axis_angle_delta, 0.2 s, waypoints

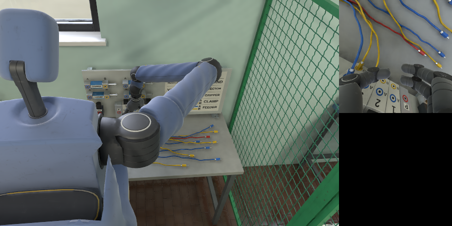R 782 -216 133, 11 6 -99, -50 86 0, 23, tips 0 -23 158, 15 22 160, -15 22 160. Base. Camera -428 -253 1289, 73 -11 -68, -11 -99 5

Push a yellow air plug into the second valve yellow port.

position: -1.2 2.9 -1.2; rotation: 0.06 -0.02 1.00 9.0; gripper: 2.3; thumb: 0.0 -0.1 0.0; index: 0.0 -0.1 0.0; middle: 0.0 0.0 0.0
base: 0.0 0.0 0.0
